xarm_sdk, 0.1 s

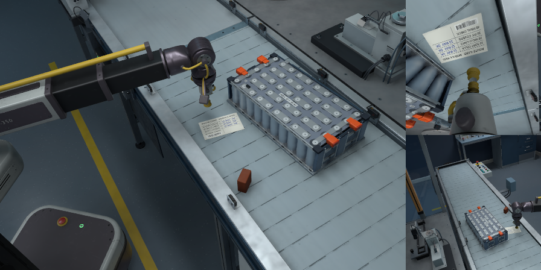R 400 -643 64, 0 0 -100, -48 88 0, 40. Camera -391 -936 879, 61 25 -75, 27 -96 -10
arm.set_servo_cartesian([400.4, -642.6, 63.7, 179.9, -0.1, -151.3])
arm.set_gripper_position(850)

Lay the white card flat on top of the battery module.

arm.set_servo_cartesian([390.7, -660.5, 55.6, 179.9, -0.1, -141.8])
